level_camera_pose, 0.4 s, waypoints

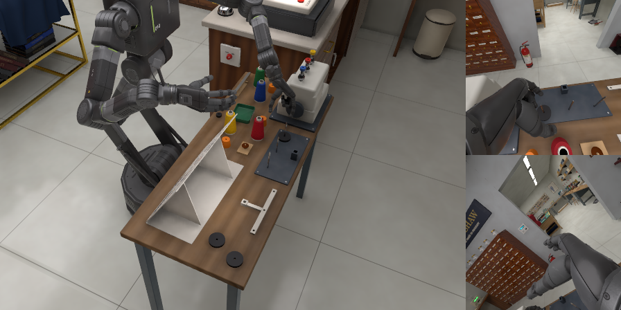R -14 754 1038, 79 7 61, 61 -6 -79, 96, tips 15 -12 123, 21 106 124, 4 106 125, -13 107 122, -28 104 102. L 232 1086 1323, -19 88 -43, -97 -10 21, 49, tips 15 -3 125, 15 -90 125, 6 -43 74, -10 -40 66, -21 -39 59. Base. Camera 1240, 2 71 70, 100 -3 0
R496689510579507561561494421096t500500500i500500500m500500500r500500500l500500500 L558772581481588457403490521049t500500500i500500500m500500500r500500500l500500500 B500500500

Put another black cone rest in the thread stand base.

R496688510579507561561494421096 L554769580475588460406487531049l500500499
